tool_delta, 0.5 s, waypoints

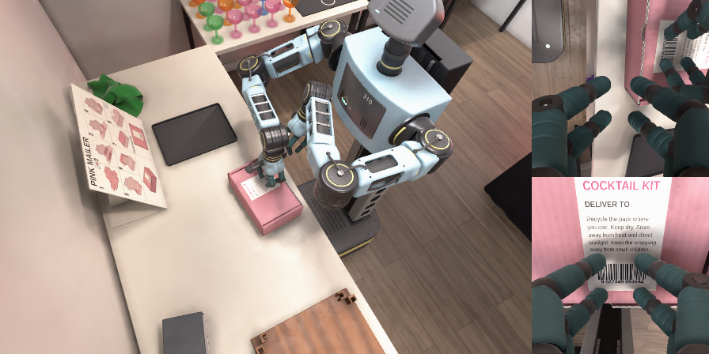R 30 970 546, -3 100 -2, -53 0 85, 24, tips 19 -20 132, 19 20 131, -19 20 131, -19 -20 131. L 103 912 633, -26 95 -17, -80 -31 -51, 16, tips 19 16 131, 19 -16 131, -19 -16 131, -19 15 131. Base. Camera 1886, 2 87 49, 100 -2 0

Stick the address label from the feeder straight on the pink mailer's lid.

R516563447500499501566t500467500i500533500m500533500r500467500 L515503477500500500574t500537499i500463499m500463499r500537500 B500500500
